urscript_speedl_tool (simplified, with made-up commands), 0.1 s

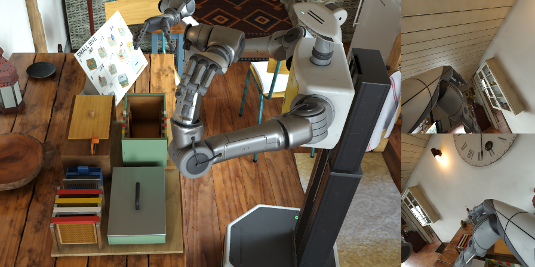R -101 889 1442, 8 37 -93, -97 -18 -15, 104, tips 9 -10 133, 25 112 135, 7 113 135, -11 113 131. L -2 623 794, -40 54 -74, 6 82 56, 73, tips 9 10 133, 17 -111 135, 7 -47 80, -11 -44 71. Base. Camera 1379, 4 67 75, 100 -6 0

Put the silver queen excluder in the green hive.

right: speedl(in_tool([0.000, 0.000, 0.000, 0.00, 0.00, 0.00]), a=5)
right: rq_move(0)
right: set_thumb([0.000, 0.000, 0.000])
right: set_index([0.000, 0.000, 0.000])
right: set_middle([0.000, 0.000, 0.000])
right: set_ring([0.000, 0.000, 0.000])
left: speedl(in_tool([0.098, -0.078, 0.105, 0.23, -0.13, 0.96]), a=5)
left: rq_move(76)
left: set_thumb([0.000, 0.000, 0.000])
left: set_index([0.000, 0.000, 0.000])
left: set_middle([0.000, 0.000, 0.000])
left: set_ring([0.000, 0.000, 0.000])
set_base([0.000, 0.000, 0.00])
